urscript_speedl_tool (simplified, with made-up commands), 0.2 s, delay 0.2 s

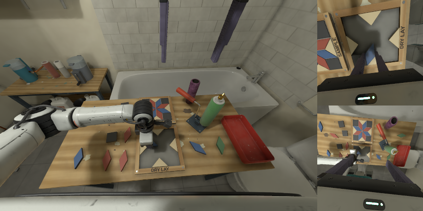R 83 134 285, 0 100 0, 100 0 0, 128. L -49 532 204, 0 100 0, 7 0 -100, 36. Base. Head 0 50. Camera 563, 0 77 64, 100 0 0

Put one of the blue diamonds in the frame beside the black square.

right: speedl(in_tool([0.000, 0.000, 0.000, 0.00, 0.00, 0.00]), a=5)
right: rq_move(0)
left: speedl(in_tool([0.000, 0.000, 0.000, 0.00, 0.00, 0.00]), a=5)
left: rq_move(153)
set_base([0.000, 0.000, 0.00])
set_head([0.00, 0.00])
